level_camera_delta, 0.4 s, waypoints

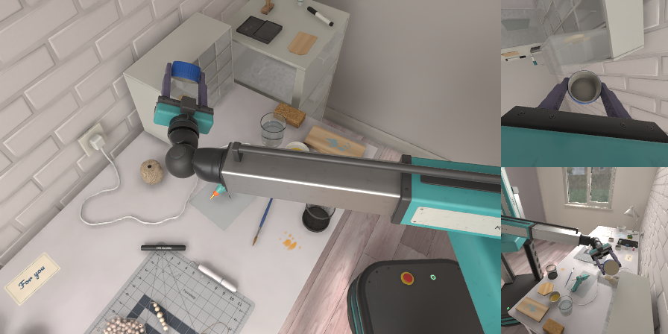R -160 618 685, -8 1 100, -91 -40 -7, 73. Camera 906, 1 84 55, 100 -1 0

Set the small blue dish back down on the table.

R554482419451500503490
